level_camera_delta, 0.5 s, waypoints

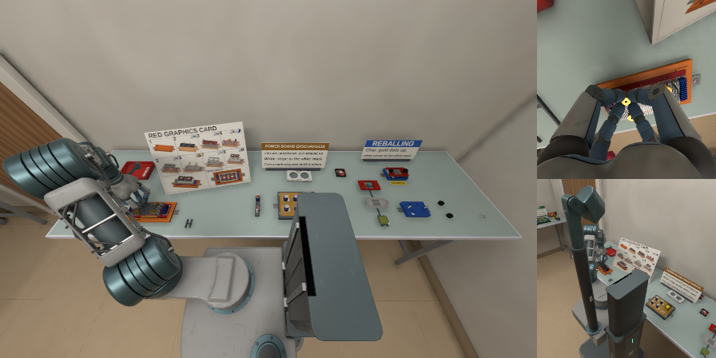R -569 685 409, 0 100 0, 48 0 -88, 13, tips 0 -16 158, 16 0 157, 0 16 157, -17 0 158. Base. Head -90 52. Camera 746, 0 79 62, 100 0 0

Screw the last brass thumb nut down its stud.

R500500500500573500487t500503499i496500499m500496498r505500497 E502500
